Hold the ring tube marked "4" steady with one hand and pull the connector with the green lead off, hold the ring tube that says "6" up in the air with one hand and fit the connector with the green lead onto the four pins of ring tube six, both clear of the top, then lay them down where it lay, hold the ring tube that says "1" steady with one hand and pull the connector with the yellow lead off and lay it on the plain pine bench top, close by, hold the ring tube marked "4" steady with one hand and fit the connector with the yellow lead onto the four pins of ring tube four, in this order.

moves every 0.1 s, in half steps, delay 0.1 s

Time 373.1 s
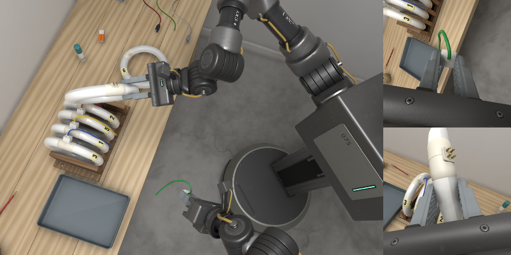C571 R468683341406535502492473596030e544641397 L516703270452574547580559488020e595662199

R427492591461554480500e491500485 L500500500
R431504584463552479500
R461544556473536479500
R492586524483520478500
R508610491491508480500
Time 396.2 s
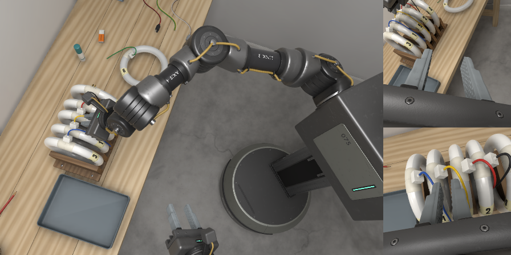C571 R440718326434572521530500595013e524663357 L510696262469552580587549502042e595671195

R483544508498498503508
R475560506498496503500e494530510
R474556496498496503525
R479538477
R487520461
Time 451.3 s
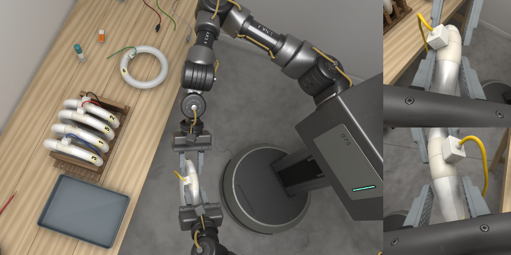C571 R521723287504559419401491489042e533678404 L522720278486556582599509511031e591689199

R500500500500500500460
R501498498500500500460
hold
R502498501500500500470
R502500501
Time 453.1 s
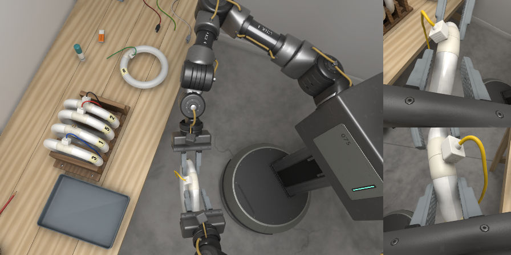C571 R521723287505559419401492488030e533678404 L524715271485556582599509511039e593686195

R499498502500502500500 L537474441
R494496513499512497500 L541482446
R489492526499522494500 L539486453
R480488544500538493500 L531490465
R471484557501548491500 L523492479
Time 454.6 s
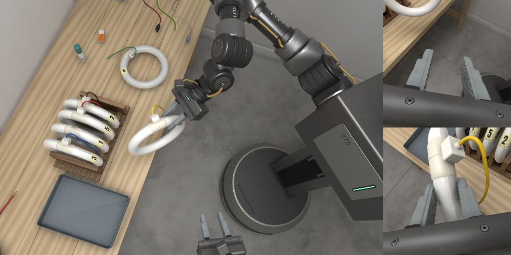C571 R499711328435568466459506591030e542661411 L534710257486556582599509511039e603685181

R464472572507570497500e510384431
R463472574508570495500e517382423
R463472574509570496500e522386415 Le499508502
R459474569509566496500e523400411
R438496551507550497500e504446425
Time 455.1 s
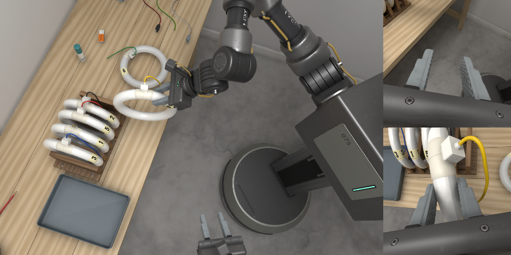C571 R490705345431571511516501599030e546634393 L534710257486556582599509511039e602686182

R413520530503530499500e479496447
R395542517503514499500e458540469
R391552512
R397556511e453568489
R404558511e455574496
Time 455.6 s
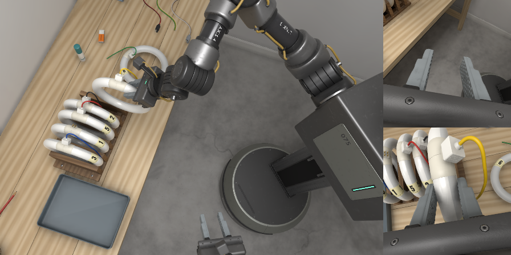C571 R466714350434572522530499595030e537642385 L533710257486556582599509511039e602686182

R418566515e457586504
R427572518e463590510
R442570521e470582510
R455562515e478568505
R472550511e485550502 L502500501
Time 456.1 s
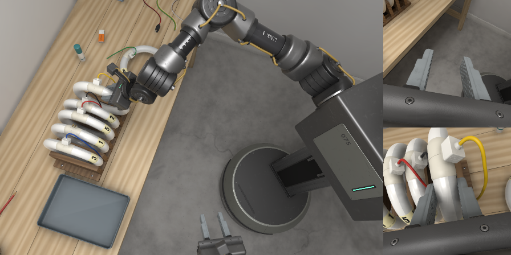C571 R449731354434572521530500595030e529661386 L533710257486556582599509511039e602686182

R482538506
R489532503e491530499
R489528503e493530500
R493518503e495526504
R496506502e499508502
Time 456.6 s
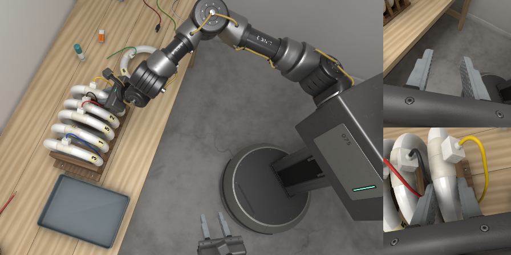C571 R445739355434572521530499595030e527669386 L534710257486556582599509511039e602686182

Re500500500
hold
R501500498502500501500
hold
hold
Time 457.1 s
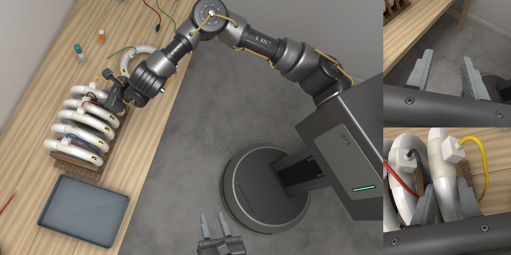C571 R445739355433571522530499595030e527669386 L534710257486556582599509511039e602686182

R502500501500500500510
R502500501500500500508
hold
hold
R504494498
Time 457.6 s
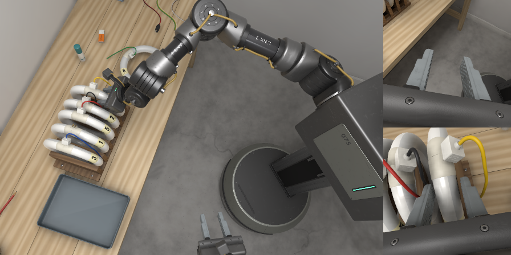C571 R446739355433571522530499595038e527669386 L534710257486556582599509511039e602686182

R515480495
R524460492
R529438492
R532426490500500500510
R548428483e517450503
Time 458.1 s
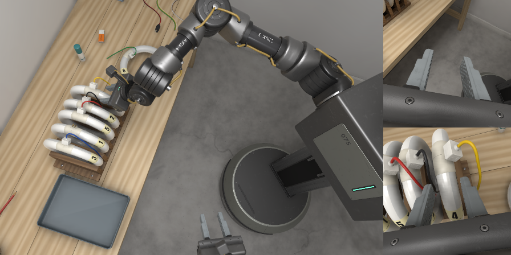C571 R451728353433571521530499595043e529664388 L534710257486556582599509511039e602686182

R562438480500500500513e521436497
R568448479e524428489
R561460482501502498504e522436488
R549472486e517452487
R532482490e514464490
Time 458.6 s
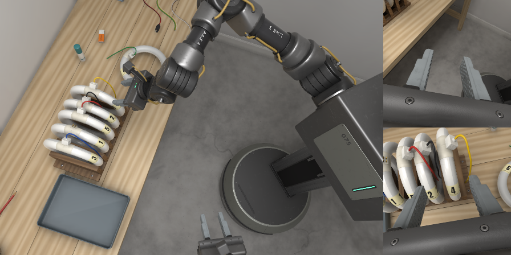C571 R465716349433571521530499595060e534649386 L534710257486556582599509511039e602686182

R515492495
R504498498500500500500
R502502501
hold
hold
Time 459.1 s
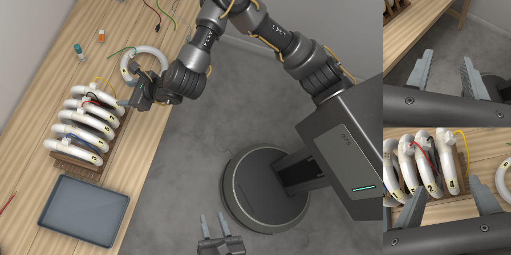C571 R467715348433571522530499595060e535647385 L534710257486556582599509511039e602686182

hold
hold
hold
hold
hold
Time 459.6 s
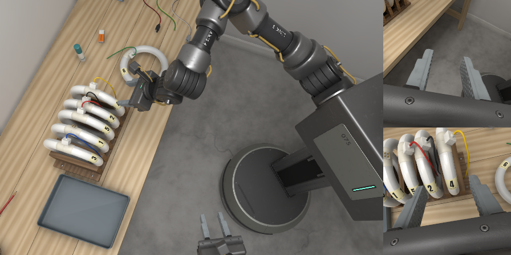C571 R467715348433571522530499595060e535647385 L534710257486556582599509511039e602686182

hold
hold
hold
hold
hold
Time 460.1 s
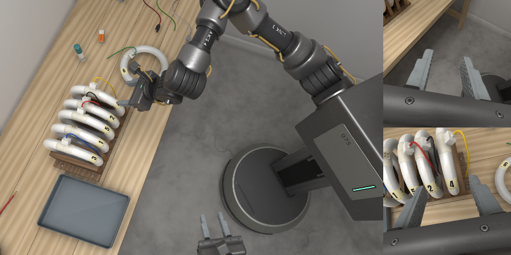C571 R467715348433571522530499595060e535647385 L534710257486556582599509511039e602686182

done
